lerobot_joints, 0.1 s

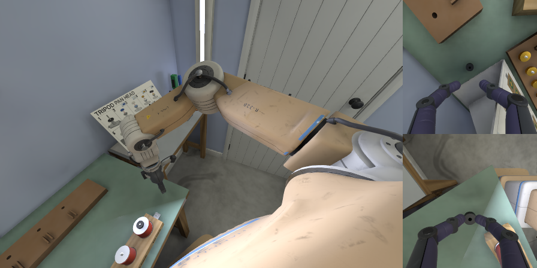R joints 98 -4 -121 81 -60 12 -1, 388 -67 78, 0 0 -100, -100 4 0, 15, tips 0 -16 145, 0 16 147. L joints 97 58 -120 54 -71 11 85, 385 616 101, 0 10 -100, -100 4 1, 32, tips 0 24 146, 0 -24 147. Torso joints 589. Base. Camera 84 -46 613, 58 -44 -69, -60 -80 0
{"right_j1.pos": 98.0, "right_j2.pos": -3.7, "right_j3.pos": -121.0, "right_j4.pos": 81.4, "right_j5.pos": -59.5, "right_j6.pos": 11.8, "right_j7.pos": -1.2, "right_grip.pos": 12, "right_thumb_x.pos": 0.0, "right_thumb_y.pos": -15.7, "right_thumb_z.pos": 145.4, "right_index_x.pos": 0.0, "right_index_y.pos": 16.1, "right_index_z.pos": 146.6, "left_j1.pos": 96.6, "left_j2.pos": 58.3, "left_j3.pos": -119.9, "left_j4.pos": 53.5, "left_j5.pos": -71.2, "left_j6.pos": 11.3, "left_j7.pos": 84.7, "left_grip.pos": 25, "left_thumb_x.pos": 0.0, "left_thumb_y.pos": 24.4, "left_thumb_z.pos": 145.7, "left_index_x.pos": 0.0, "left_index_y.pos": -23.8, "left_index_z.pos": 146.8, "t1.pos": 588.7, "forward.pos": 0.0, "left.pos": 0.0, "turn_left.pos": 0.0}

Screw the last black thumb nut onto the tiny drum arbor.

{"right_j1.pos": 97.9, "right_j2.pos": -3.7, "right_j3.pos": -121.0, "right_j4.pos": 81.4, "right_j5.pos": -59.5, "right_j6.pos": 11.9, "right_j7.pos": -1.3, "right_grip.pos": 1, "right_thumb_x.pos": 0.0, "right_thumb_y.pos": -7.3, "right_thumb_z.pos": 141.9, "right_index_x.pos": 0.0, "right_index_y.pos": 2.2, "right_index_z.pos": 141.7, "left_j1.pos": 92.7, "left_j2.pos": 57.6, "left_j3.pos": -119.3, "left_j4.pos": 52.1, "left_j5.pos": -68.1, "left_j6.pos": 11.7, "left_j7.pos": 85.1, "left_grip.pos": 25, "left_thumb_x.pos": 0.0, "left_thumb_y.pos": 24.3, "left_thumb_z.pos": 145.8, "left_index_x.pos": 0.0, "left_index_y.pos": -24.4, "left_index_z.pos": 146.1, "t1.pos": 588.7, "forward.pos": 0.0, "left.pos": 0.0, "turn_left.pos": 0.0}
